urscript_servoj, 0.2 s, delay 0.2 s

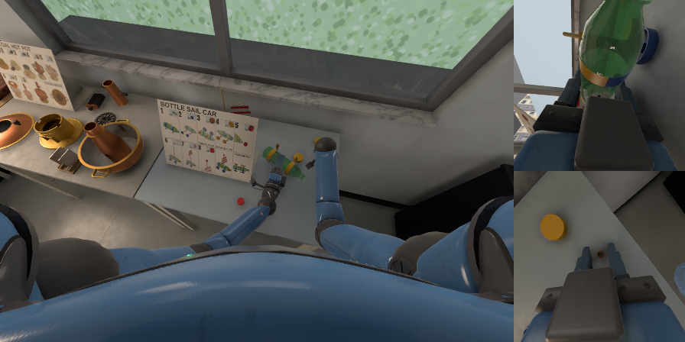R joints 6 12 85 -19 -74 40, 590 -343 24, 35 -36 -87, -70 -71 0, 32. L joints -46 5 67 -116 -31 30, 544 -114 60, 95 -31 -4, -4 3 -100, 61. Torso joints 655. Base. Camera 96 -1 803, 48 -1 -88, -2 -100 0
servoj([0.1108, 0.2169, 1.4831, -0.3328, -1.2907, 0.6957]) # right
rq_move(168) # right
servoj([-0.8004, 0.0937, 1.1708, -2.0218, -0.5407, 0.5170]) # left
rq_move(89) # left
set_torso([0.655])
set_base([0.000, 0.000, 0.0000])

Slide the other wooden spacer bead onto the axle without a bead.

servoj([0.1139, 0.2199, 1.4592, -0.3336, -1.2693, 0.6997]) # right
rq_move(228) # right
servoj([-0.8003, 0.0938, 1.1705, -2.0226, -0.5408, 0.5179]) # left
rq_move(96) # left
